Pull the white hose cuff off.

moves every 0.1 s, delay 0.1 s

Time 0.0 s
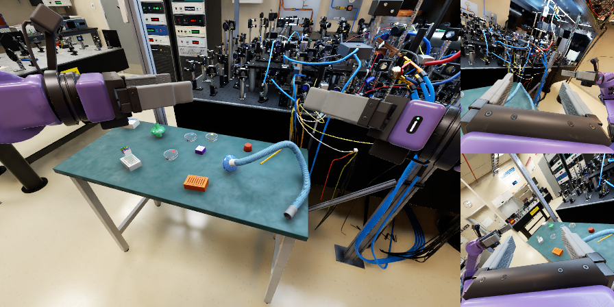C538 R534533326434507575570543557094e631568242 L477529333585507552553486416094e369560258

hold
B504500500
B516500500
B532500500
B547500500
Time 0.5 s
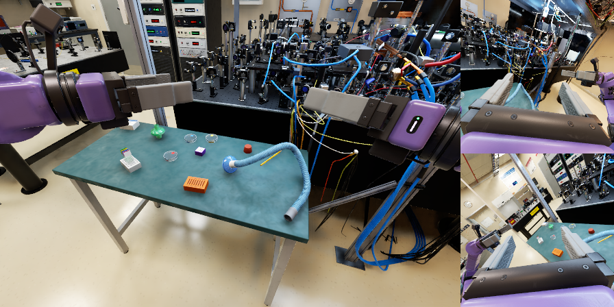C538 R534533326434506575570543557094e631568244 L477528333585507552553487416094e370560260

B557500500
B563500500
B563500500
B559500500
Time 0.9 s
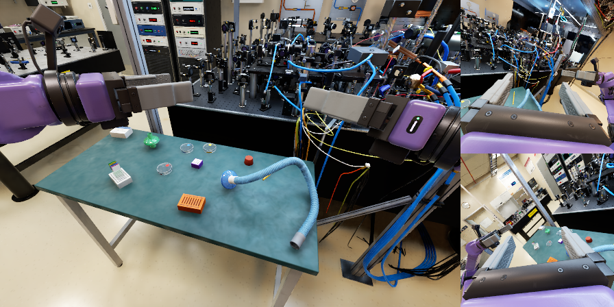C538 R534533326434507575570543557094e631568242 L477529333585507552553486416094e369560258

B549500500
B537500500
B520500500
hold
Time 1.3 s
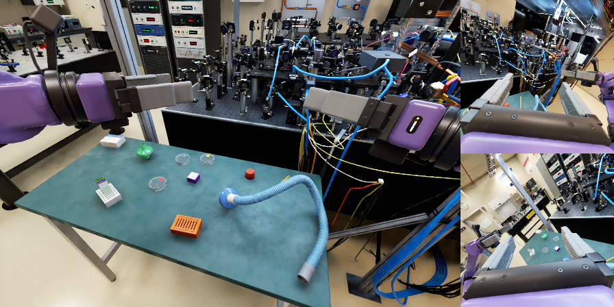C538 R534533326434507575570543557094e631568241 L477529333585507552552486416094e369559257

hold
hold
hold
hold
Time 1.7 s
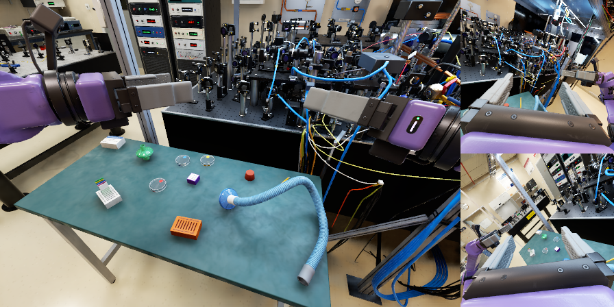C538 R534533326434507575570543557094e631568242 L477528333585507552553486416094e369560258

hold
hold
R492511500500499495460 L502512505501503502494
R483524502499499490500 L505526513502508505500
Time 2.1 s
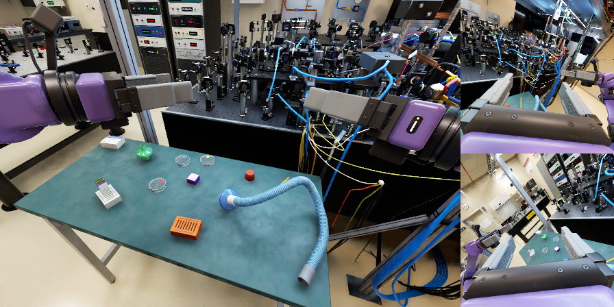C538 R534533326434507575570542557079e631568242 L477529333585507552552487416088e369560258

R471543503499498482500 L508546523504513509500
R462556504498498476500 L510560530505518511500
R457564505498497471500 L512570534507522513500
R455568505498496468500 L513575534507524514500
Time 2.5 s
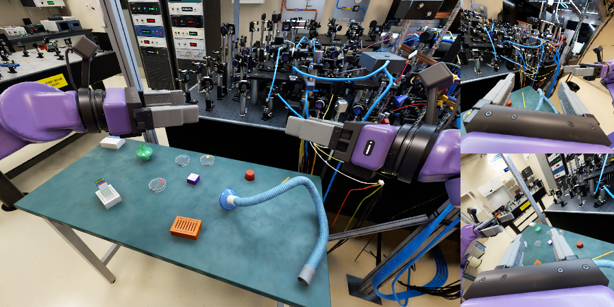C538 R524548327436523573577527558054e629562249 L480545341591515538539495408088e371563266

R456570506498496465500 L513577533508526516500
R458571506498496463500e463456550 L513577532509527517500
R460570506498496461500e454454553 L513576529510529518500
R463568507497496460500 L513576528510530518500
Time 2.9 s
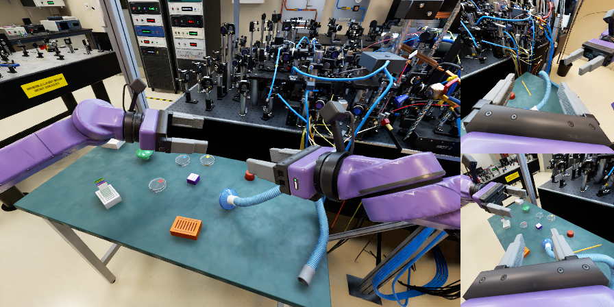C538 R510570329446547570579498562054e619548263 L484568352595529513511508401088e379568281

R467565508497496459500 L512573524510530519500
R472561508497496459500 L511569521510531520500
R477556509498495459500e425466538 L510564516510531520500
R482551509498495458500e423474533 L509559513510531520500
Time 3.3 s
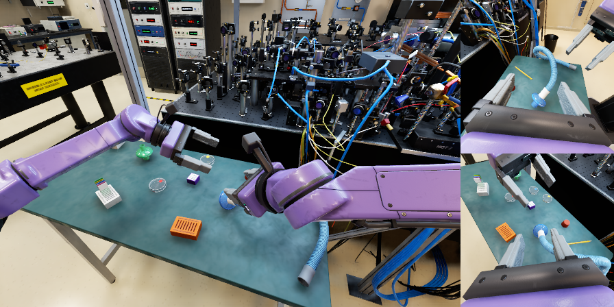C538 R501589331469568567568467565054e598535277 L487590359587548487476517405088e394569296

R487545510497495458500e423481528 L508553509510530520500
R492540511497496458500e424486522 L507547506510530520500
R496534511497496458500e427491517 L505541502510530520500
R501528511498496460500 L505534498510530520500
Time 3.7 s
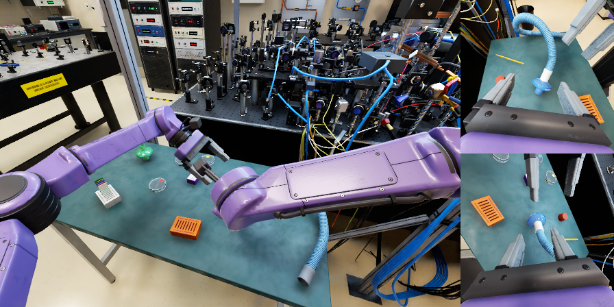C538 R497603335499577563544443570054e574530285 L489606361567566467443518420088e413568305

R503521510498496466500 L504526496509526517500
R504514508499497473500 L503517496507520514500
R503507505499498483500 L501510497504513509500
R502503502
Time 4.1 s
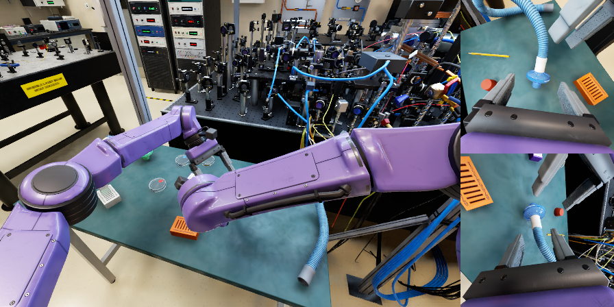C538 R498609338522575563521434572054e559530287 L490613360546578458423513438088e427567308

hold
hold
hold
R500507503500499500500 L499507500501498500500
R501514508500497500500 L500514499501497500500
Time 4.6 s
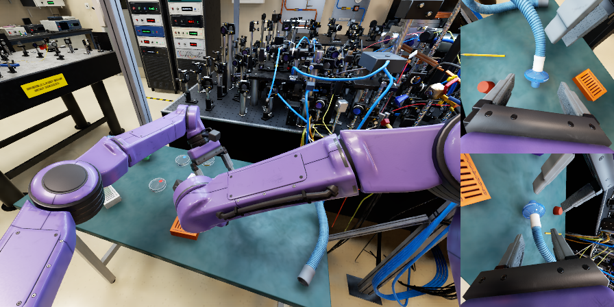C538 R498609338524574562519433572054e558530287 L490614360544579458421511440088e428567308

R504523515 L504524495
R506528521500497500500e505519516 L510529491500497500500
R508531525e505522518 L516533486
R509532526500498501500 L519533484500498500500
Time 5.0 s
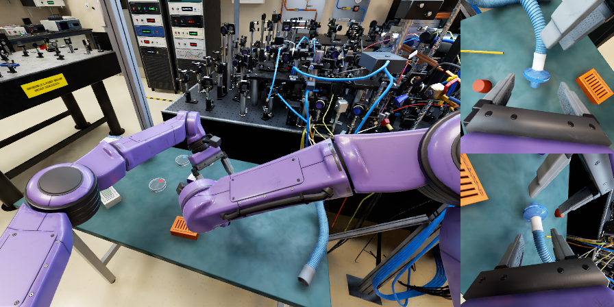C538 R499615343523574563516433573054e559535292 L492621359545580460423512438088e425570308

R508527522 L517529486
R506520517 L513522489
R503512510501499500500 L507513493
hold
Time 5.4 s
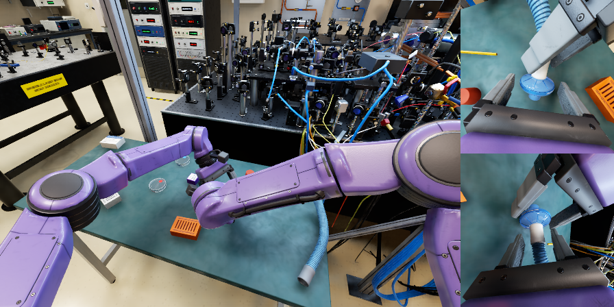C538 R502624349521575563516434573054e559540295 L497630354545580460424512437088e424573308

hold
hold
hold
R500500500500500500460 L500500500500500500460
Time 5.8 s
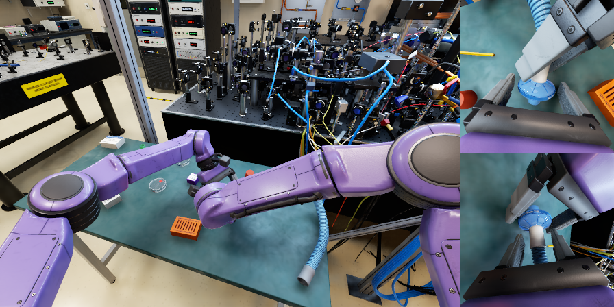C538 R502625350521574564516433573054e559540296 L497631354546580460424512436088e424573309

R500500500500500500460 L500500500500500500460
R500500500500500500467 L500500500500500500460
L500499500500500500490
L500499500500500500490
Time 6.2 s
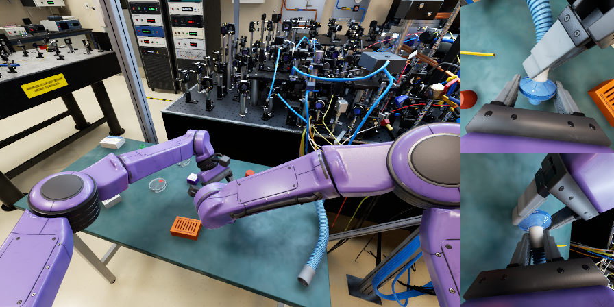C538 R502625350521574564516433572027e559540296 L497631354545580460424512436066e424573309

L500499500500500500490
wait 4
R502498498
R503496496
R505494493
R505492491
R507491489
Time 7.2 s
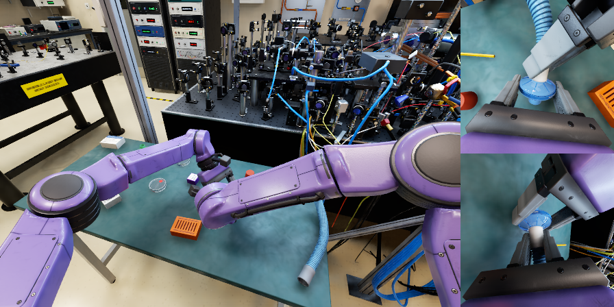C538 R502624350521574564516433572027e560539295 L498630353546579460424512437066e424573309

R508489488 L497503503
R509487486
R509487486
R508488487
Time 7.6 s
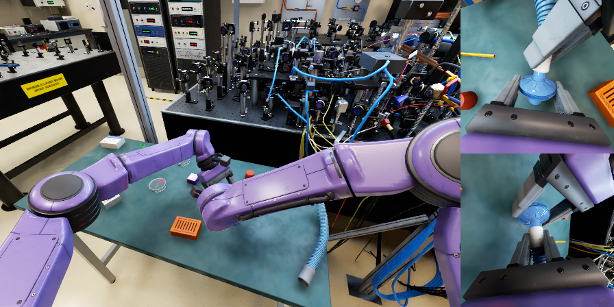C538 R505621346521574564515433572027e563536292 L497630354546580460424512436066e424573309

R508490489
R505493492
hold
hold
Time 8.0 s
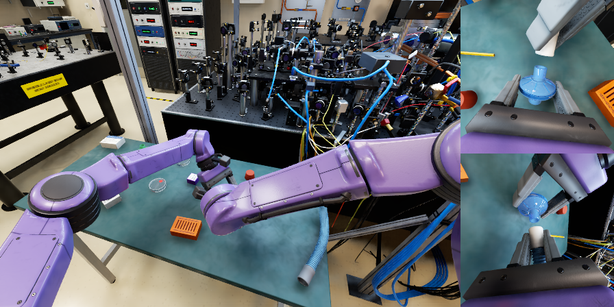C538 R507618343521574564515433572027e565533290 L497631354546580460424512436066e424573309

hold
hold
R499500492496500500500e504502501 L500500500500500500522
R498501483492500500500
